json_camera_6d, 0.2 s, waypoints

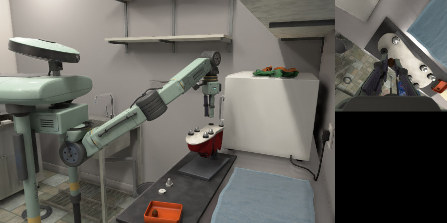R 196 7 1178, 3 98 22, 23 21 -95, 16. Base. Camera 1406, 0 -98 -21
{"arm": {"position": [0.196, 0.007, 1.178], "rotation": [0.972, -0.081, 0.222, 0.234, 0.207, -0.950], "gripper": 0.016}, "base": [0.000, 0.000, 0.000]}

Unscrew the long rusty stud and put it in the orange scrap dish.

{"arm": {"position": [0.177, 0.016, 1.131], "rotation": [0.978, -0.062, 0.199, 0.208, 0.210, -0.955], "gripper": 0.000}, "base": [0.000, 0.000, 0.000]}
